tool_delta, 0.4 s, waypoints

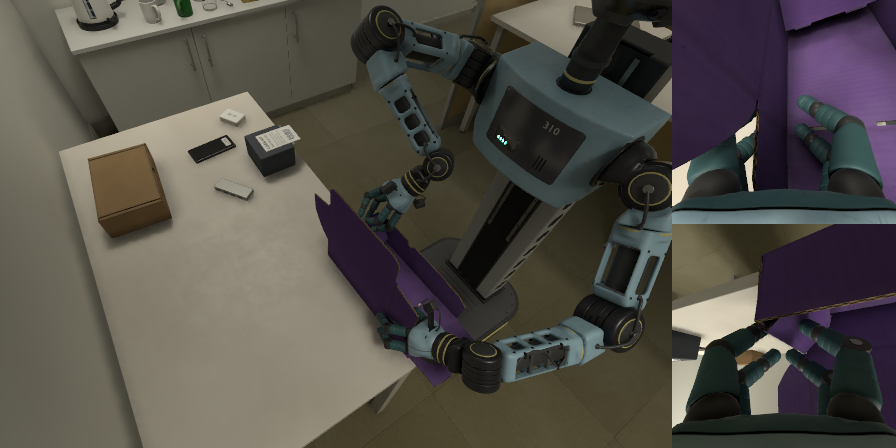R 102 737 561, -66 73 -16, 23 -1 -97, 25, tips 18 -19 131, 19 23 130, -19 9 128, -19 -11 128. L 142 783 314, -62 52 59, 78 31 54, 26, tips 19 21 131, 19 -21 131, -19 -21 131, -19 21 131. Base. Camera 1618, 2 80 59, 100 -3 0

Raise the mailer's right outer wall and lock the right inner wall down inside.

R501504501474502476510t500496500i500507501m500506501r500494501 L491504508500499500485t500499500i500505499m500500500r500529502 B500500500
